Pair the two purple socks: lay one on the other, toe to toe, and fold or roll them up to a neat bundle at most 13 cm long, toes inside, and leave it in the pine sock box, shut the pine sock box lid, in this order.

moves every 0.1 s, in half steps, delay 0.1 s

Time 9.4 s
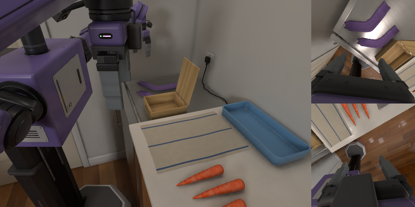C533 R485544330500600500499500400094e435525272 L483586507500600500573500431094e408565526

L492606506
L490614507500498500490
L490614507500498500500
L492614506500498500490
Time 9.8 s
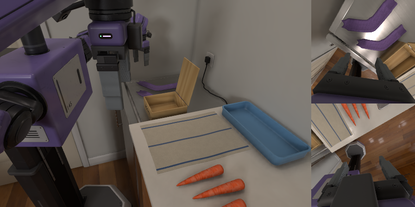C533 R485544330500600500499500400094e435525272 L482602508500600500573500432074e403570525

L492612506
L492614506500498500490
L490614505
L492612506501498499490
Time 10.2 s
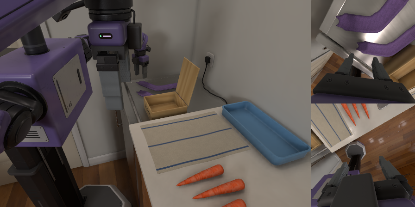C533 R485544330500600500499500400094e435525272 L480622509499600500574501433054e398575523

L493600504
L494586503
L497566500
L499550501
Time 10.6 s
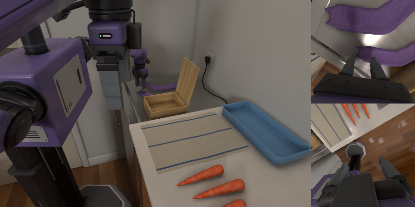C533 R485544330500600500499500400094e435525272 L479641510499600500575501433044e397577523

L501536501
L500528500499500499497
L500516500
hold
